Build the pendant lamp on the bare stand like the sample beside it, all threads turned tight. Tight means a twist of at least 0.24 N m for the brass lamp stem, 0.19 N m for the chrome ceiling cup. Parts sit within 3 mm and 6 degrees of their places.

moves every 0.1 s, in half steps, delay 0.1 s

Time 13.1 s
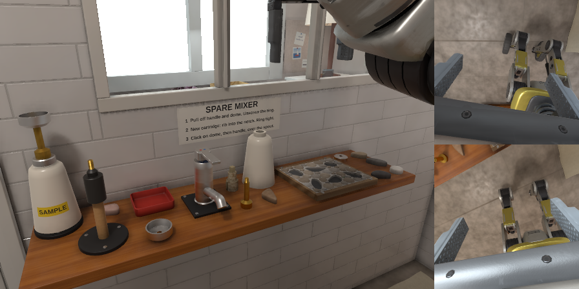C520 R576511400500600500598500519110e647469409 L537509368500600500598500518110e494458310

hold
B503500494
B511500480
B522499462
R502502505 B530499448
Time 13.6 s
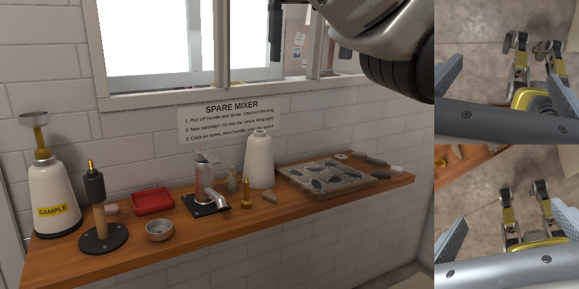C520 R579510404500600500599500515110e648469409 L538509373500600500599500515110e493458315

L502500505 B533498442
R502500501 L502500501 B532498444
B527499453
B518500468
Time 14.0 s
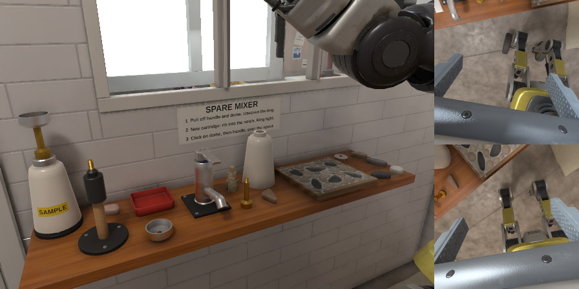C520 R594511424500600500600500496110e664469416 L548509401500600500600500496110e493458354

B507500486
R496498495
hold
R500500500 L498500499
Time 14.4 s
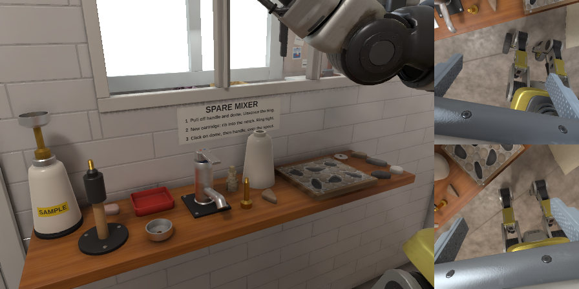C520 R595511425500600500600500494110e666469416 L549509404500600500600500494110e493458359

hold
hold
hold
hold
L494514515500498500495
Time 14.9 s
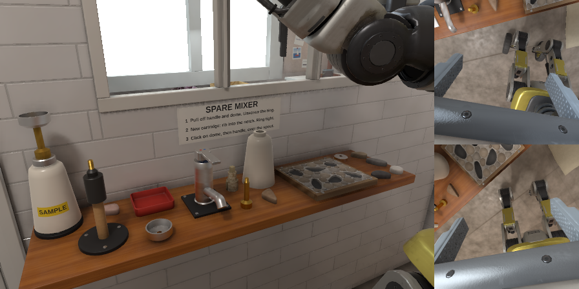C520 R595511426500600500600500494110e666469416 L549509404500600500600500494110e493458359

L487532532500496500485
L481550549500492500500
L476562562500490500488
L471572571500488500500
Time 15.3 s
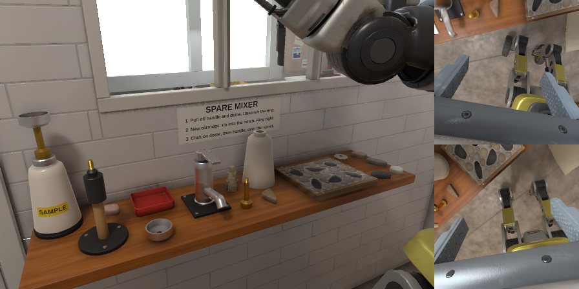C520 R595511426500600500600500494110e666469416 L547515410500600500600500497095e492460363

L469578579502488501489
L467582582502488501500
L468584580502488501488
L469586579502488501500
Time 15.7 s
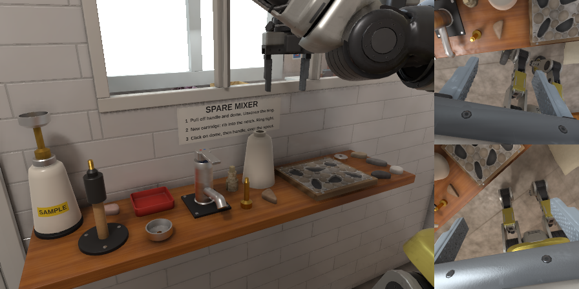C520 R595511426500600500600500494110e666469416 L539534429500600499600500507061e494462378

L469586579502488501491
L471584571501488498500
L476578562503490499500
L483564543502494501500
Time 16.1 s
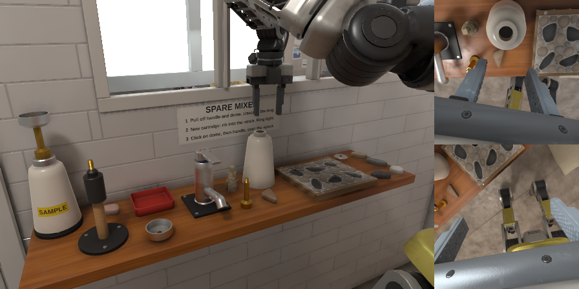C520 R595511426500600500600500494110e666469416 L533551443500600499599500515052e496466389

L492546527502496501500
L498522512
L498506504501500498497
hold
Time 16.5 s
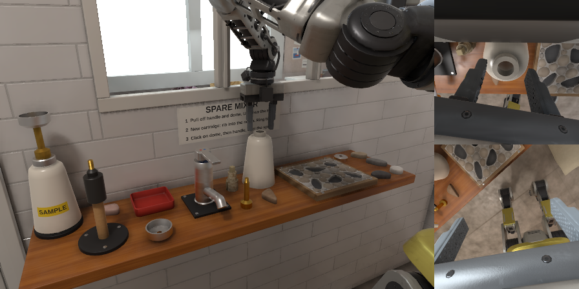C520 R595511426500600500600500494110e666469416 L531561449500600500598500519052e499470396

hold
hold
hold
L501502498
L501506498
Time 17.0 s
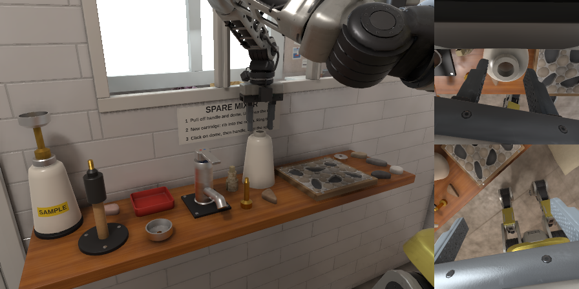C520 R595511426500600500600500494110e666469416 L531562449500600500598500518049e498470396

L499510497
L498510499
L500510500
L500510500
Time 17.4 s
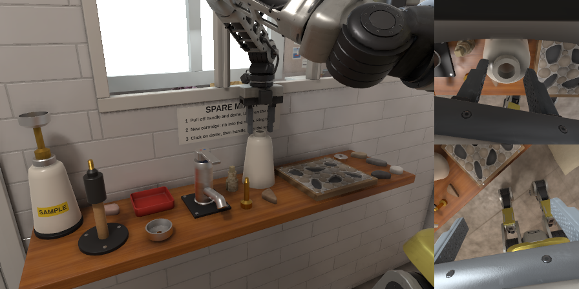C520 R595511426500600500600500494110e666469416 L531563449500600500598500518049e498471397

L500508500
L500506500
hold
hold
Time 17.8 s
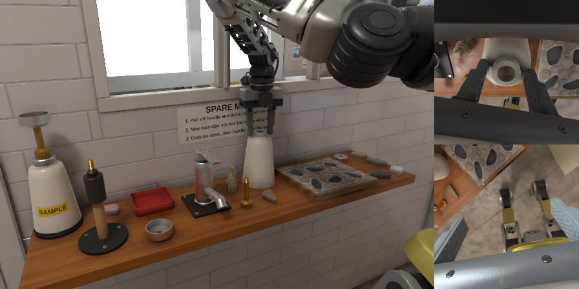C520 R595511426500600500600500494110e666469416 L531565449500600500598500518049e499471397

L500500500502500501492
hold
hold
L500500500498500499492
